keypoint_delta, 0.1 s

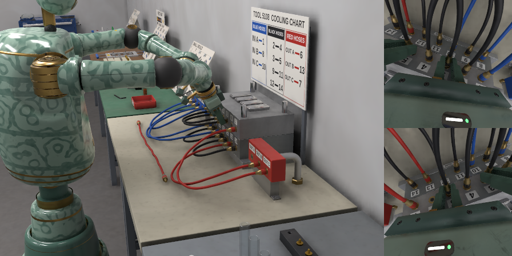R 87 524 1640, 38 89 27, -24 -19 95, 14. L 63 523 1736, 44 89 -9, -23 21 95, 14. Base. Camera 656, -1 32 95, 100 4 0

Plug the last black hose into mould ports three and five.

R515501504499496514506501487 L515501504506496487499502514 B500500500
